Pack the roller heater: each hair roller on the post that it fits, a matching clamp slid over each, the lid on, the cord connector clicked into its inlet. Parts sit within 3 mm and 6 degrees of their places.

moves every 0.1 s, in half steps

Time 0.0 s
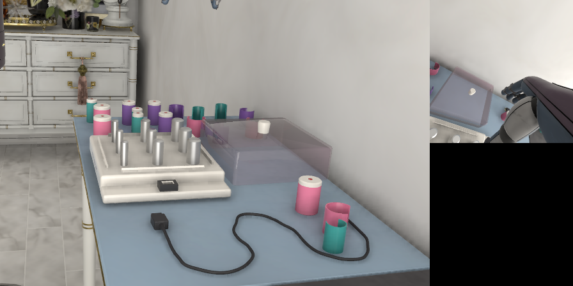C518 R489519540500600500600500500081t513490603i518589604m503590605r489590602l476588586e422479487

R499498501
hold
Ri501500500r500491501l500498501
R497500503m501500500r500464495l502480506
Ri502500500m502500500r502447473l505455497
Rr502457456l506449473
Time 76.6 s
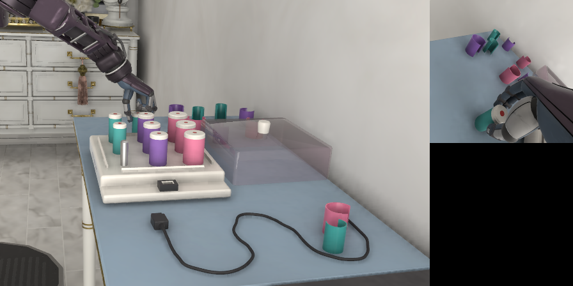C518 R459593586500600500594500534023t512520605i520555605m506554606r492534555l482533550e407518526

R499498501t501509498i499498499m499495498r500500499l500500499
R499486501t501516496i499495498m499492497r500500497l500500498
R500470500500502500500
R500444494500508500500i499493498l500500498
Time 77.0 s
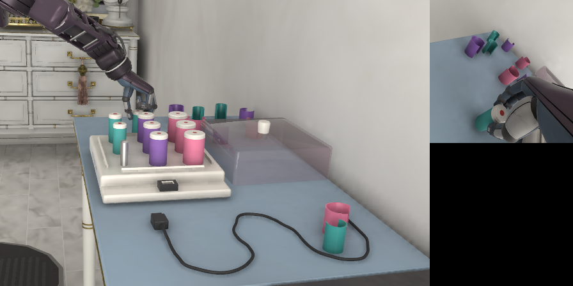C518 R459592586500600500594500534021t513521605i520555605m505553605r492534554l482533549e406517525

R499426484500514500500r500500498l500500498
R500412465500520500500r500500498
R501408442500528500500t501516496i499492498m500492497r500500498l501501498
R503416415500532500500t501517495i499491498m500491497r500500498
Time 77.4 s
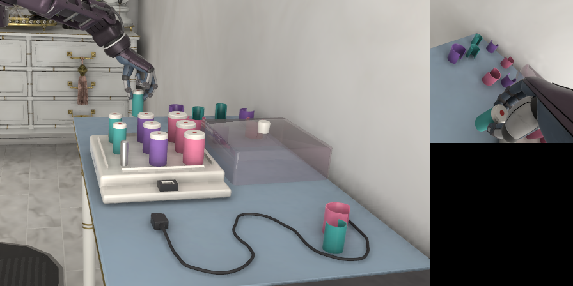C518 R460576579500600500598500522020t512521604i520555605m505553605r492534551l482534546e399513521

R504432401500536500500t502519495r500500498l500500498
R504450390500536500500r500500498l500500498
R505464384500538500500i498491497r500501498
R505476378499540501500e438508483
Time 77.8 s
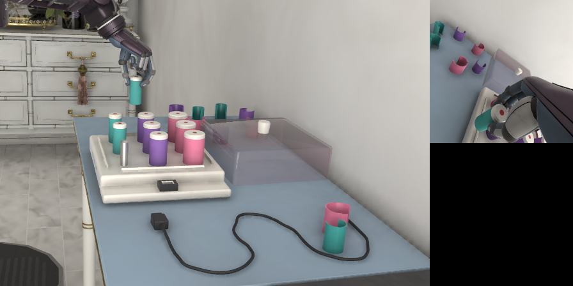C518 R460565559500600501600500499020t512522605i520555606m505553606r492534549l482534544e386512515

R505484376497540500500e448510488
R505492376497540500500e458512493
R506496377499538499500
R506500377500538500500t501518494r500501499l500501499
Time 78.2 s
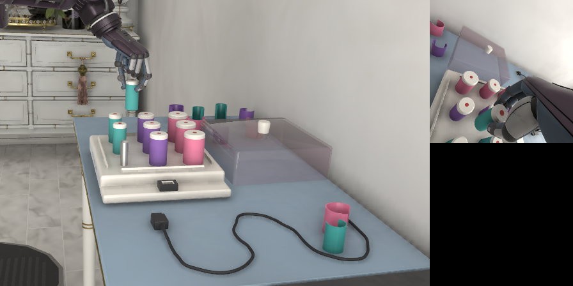C518 R461563536500600501596500473020t513522605i520555605m505553606r492535548l482534544e377514513

R505502378500534500500
R503506388497530500500
R504508404497522500500
R503512429497516500500
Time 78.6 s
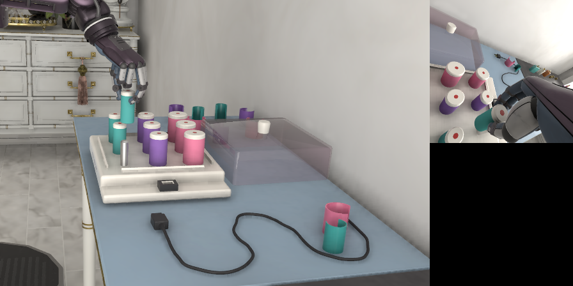C518 R462565514500600501589501455020t512522604i520555605m505553606r492535547l482535543e375514513

R502514452499510499500
R501510477499506499500
R500504492
hold
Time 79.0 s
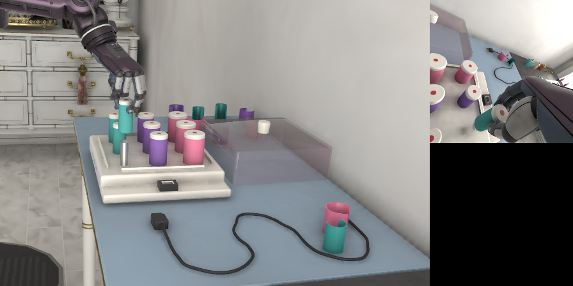C518 R463567507500600500587500450020t512522604i520555605m505553606r492535547l482535543e375513513

hold
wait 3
R501500504
hold
hold
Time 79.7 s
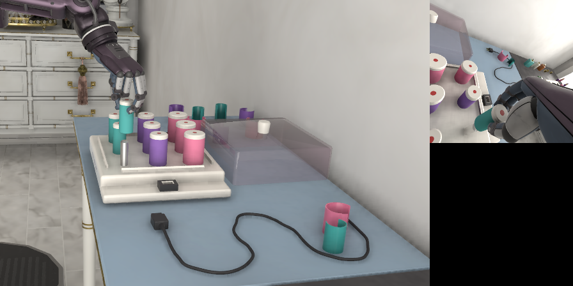C518 R463567507500600500587500450020t512522604i520555605m505553606r492535547l482535543e375513513

hold
R497512503
R494528503
R494546503
R497554503
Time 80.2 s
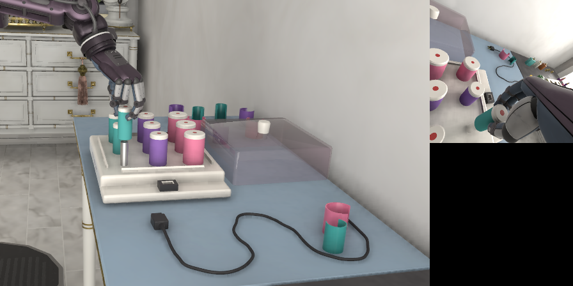C518 R462571507500600500587500450020t512522604i520555605m505553606r492535547l482535543e375513513

R499558501
R500554503
R499544501
R500528503
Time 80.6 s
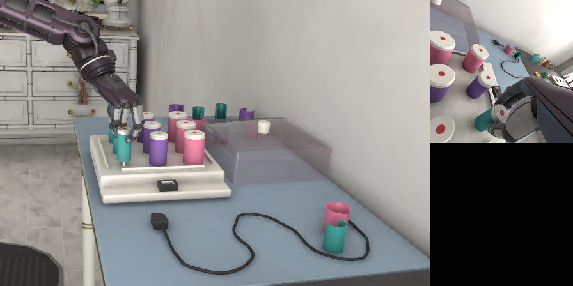C518 R462582507500600500587500450020t512522604i520555605m505553606r492535547l482535543e378514513

R499512501
R499504501
hold
hold
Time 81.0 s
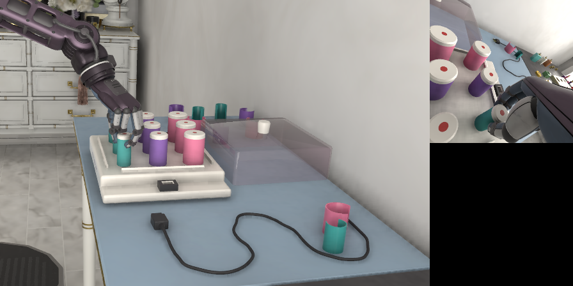C518 R462584507500600500587500450020t512522604i520555605m505553606r492535547l482535543e379514514

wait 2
Rt500509498i500495499m500495499
R500498503t500501500i500499500m500499500
Rt500498500i500502500m500502500
R500496503t500496500i499504500m500504500
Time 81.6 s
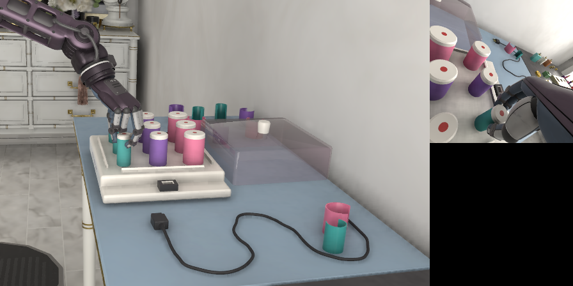C518 R462583507500600500587500450024t512519605i520556605m505555606r492535547l482535543e379514514

R500484503t500491500i500511500m500513499r500500501l500500501e493506501
R501470504t501481500i500519500m500522499r500498503l501498502
R508454520500496500500t501486500m500517499r500499505l500498504
R515448543500492500500r500499503l500499503
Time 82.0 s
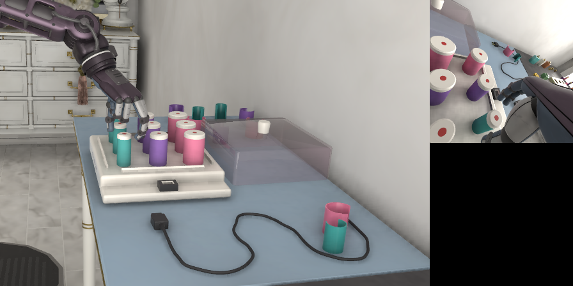C518 R463577509500600500587500451059t513504605i520574606m505575605r492534551l482533546e377514513

R525454575500488500500t500499500i500502500r500500502l500500502
R536468600500486500500r500500502l500500501
R542486616499484501500l500500501
R542498619499482501500l500500501
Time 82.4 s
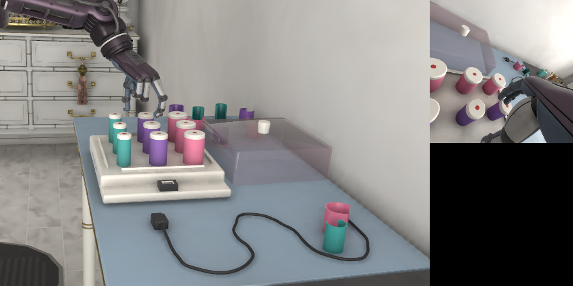C518 R470572527500600500592500460060t513503605i520575606m505576605r492534553l482533547e384513515

R542506619501480501500r500500502l500500501
R541510618503480500500l500500501
R541512618500480500500l500500501
R541514620500478500500r500500501l501500502e579494539
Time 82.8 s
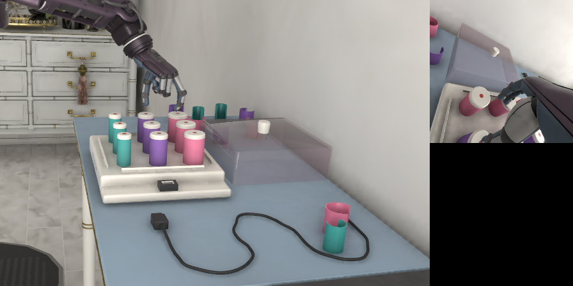C518 R477574549500600500596500472060t513503605i520575606m505576605r492534555l482533549e397512520

R541514620500478500500e582494547
R541516618500478500500l500500501e579496553
R539518616500480500500e576500558
R539518616501480499500
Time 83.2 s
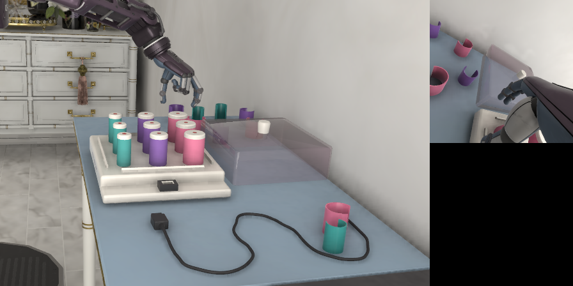C518 R484577569499600500599501484060t513503605i520575606m505576605r492534555l482533550e413512530

R539520616501482499500
R539524616500482500500
R535526606500484500500
R529526590501488499500
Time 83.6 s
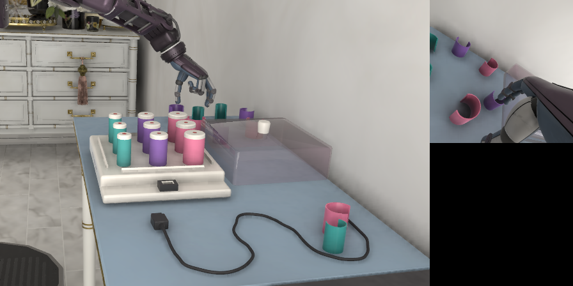C518 R492582590499600500600501496060t513503605i520575606m505576605r492534555l482533550e426514544

R520526566501492499500e535512555
R512524543
R506516521499496499500
R500510508499498499500
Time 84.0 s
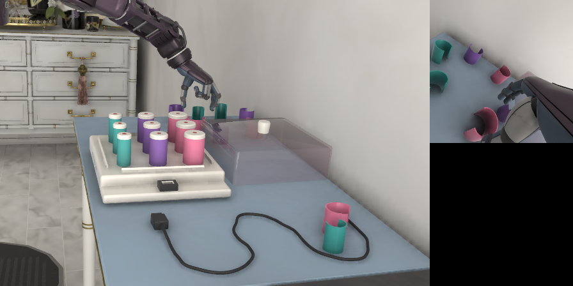C518 R495587600499600500600501500060t513503605i520575606m505576605r492534555l482533550e431516552

hold
hold
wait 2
R497496500
hold
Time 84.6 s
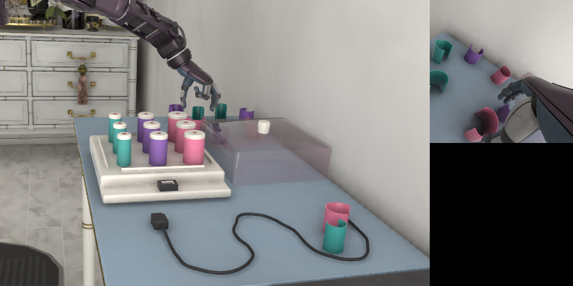C518 R495587600499600500600501500060t513503605i520575606m505576605r492534555l482533550e431516552

hold
R497498500
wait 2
R497522503t500503499i500497499m500495500
R496546501501500499500
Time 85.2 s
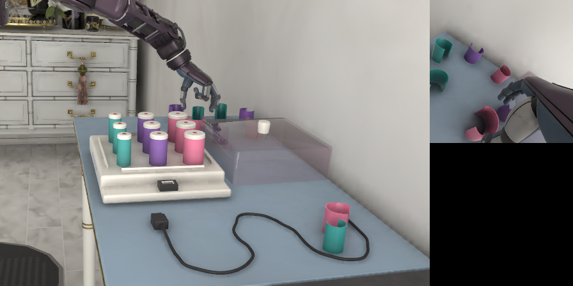C518 R495589599499600500600501500056t513505604i520573605m505573605r492534555l482533550e431517552

R496556501t500504500i500496500m500495500
R496544501t500506500i500494500m500495500
R497526503m500495500
R497512503t500505500i500495500m500495500
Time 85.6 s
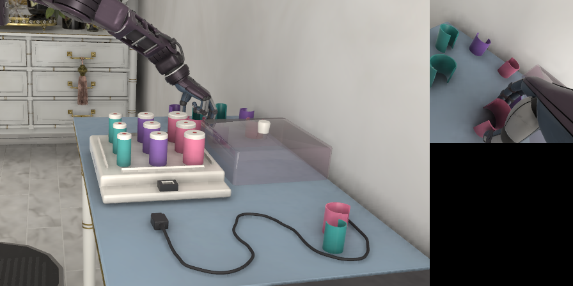C518 R495597599500600501600500500046t513510604i520568605m505568605r492534555l482533550e431522554

Rt500499500i500495500m500500501
Rt500503500i500499500m500499500
Rt501511499i500497500m500496499r500500499l500500499
R499498501t501519498i499494500m500492498r500500497l501500498
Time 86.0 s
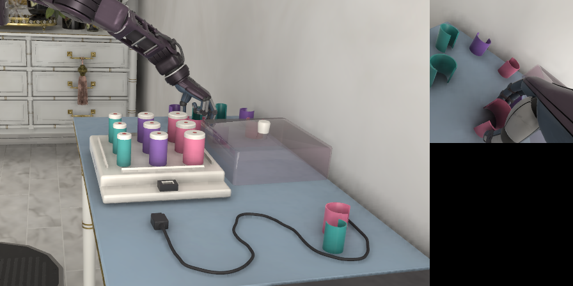C518 R495597600500600501600500500044t513511604i520567605m505567605r492534555l482533549e431522554

R497486500t501519497i499492499m500491498
R499472496t501519497i499490499m500490498l501500498
R498452480m500489498r499500498l500500498
R496438460500502500500r499500498l500500498
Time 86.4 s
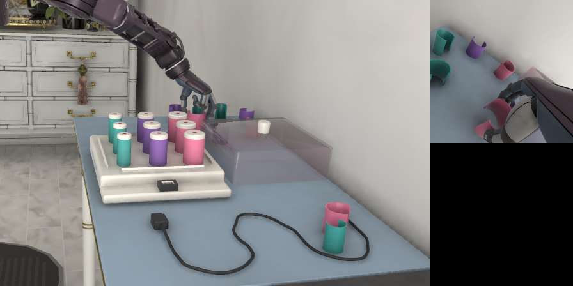C518 R495591597500600500600500500042t513512605i520566606m505566605r492534552l482533547e430520552

R494430435r500500498l500500498e471456445
R492430418500504500500e461456438
R491432402i499490498r500500498l500501498
R490436398499504501500
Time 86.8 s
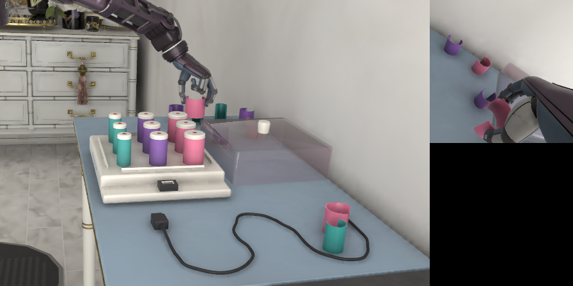C518 R494580584500600501600500498042t513512605i520566605m505566606r492534550l482533545e423512541

R490440395500504500500
R490444395500506500500r500501498l500501499
R490448392
R493452392499504501500
